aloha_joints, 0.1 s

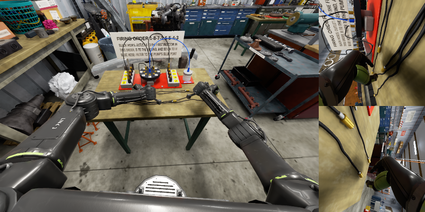R joints 53 19 -49 59 -11 -84 24, 644 -352 48, -14 -73 -67, 98 -21 3, 15, tips 15 26 125, 15 68 126, 6 43 74, -10 40 66, -21 39 59. L joints 74 18 -97 70 20 -88 50, 630 210 49, 5 73 -68, -100 1 -6, 14, tips 15 -27 124, 15 -67 125, 6 -43 74, -10 -40 66, -22 -39 59. Torso joints 456. Base. Head 3 49. Camera 103 4 571, 65 4 -76, 6 -100 0
[1.287, 0.306, -1.700, 1.219, 0.350, -1.529, 0.872, 0.14, 0.015, -0.027, 0.124, 0.015, -0.067, 0.125, 0.006, -0.043, 0.074, -0.010, -0.040, 0.066, -0.022, -0.039, 0.059, 0.931, 0.338, -0.847, 1.023, -0.200, -1.461, 0.423, 0.15, 0.015, 0.026, 0.125, 0.015, 0.068, 0.126, 0.006, 0.043, 0.074, -0.010, 0.040, 0.066, -0.021, 0.039, 0.059, 0.456, 0.000, 0.000, 0.000, 0.056, 0.861]

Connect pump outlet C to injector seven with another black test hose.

[1.280, 0.291, -1.716, 1.197, 0.347, -1.527, 0.841, 0.14, 0.015, -0.027, 0.124, 0.015, -0.067, 0.125, 0.006, -0.043, 0.074, -0.010, -0.040, 0.066, -0.022, -0.039, 0.059, 0.928, 0.330, -0.866, 1.000, -0.221, -1.453, 0.422, 0.15, 0.015, 0.026, 0.125, 0.015, 0.067, 0.125, 0.006, 0.044, 0.074, -0.010, 0.040, 0.066, -0.021, 0.039, 0.059, 0.456, 0.000, 0.000, 0.000, 0.053, 0.861]
